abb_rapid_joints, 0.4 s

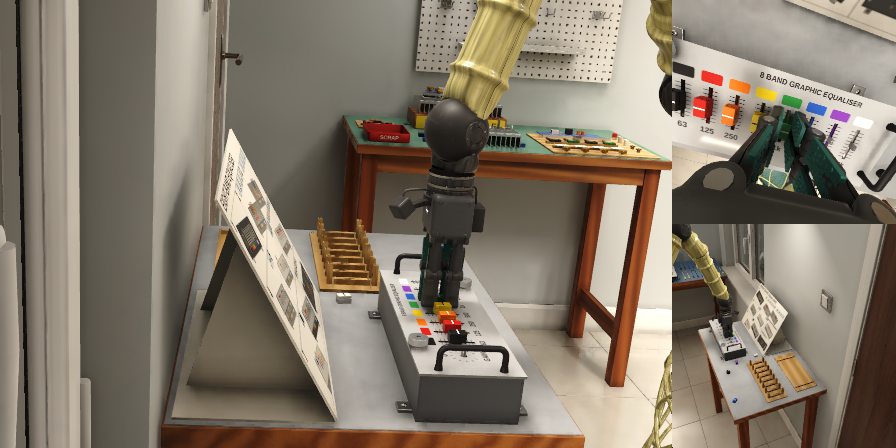R joints 141 12 -18 117 6 -23 28, 618 -434 78, 1 0 -100, -81 -59 -1, 13. Torso joints 602. Camera 1751 52 517, -83 -48 -28, -52 85 7
MoveAbsJ [141.4,12.1,-17.6,116.9,5.7,-22.6,27.7], vmax, fine, tool0;
g_MoveTo 13.3;
Set_torso [601.7];

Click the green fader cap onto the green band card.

MoveAbsJ [141.6,12.1,-17.7,116.7,5.7,-23.2,27.7], vmax, fine, tool0;
g_MoveTo 28.3;
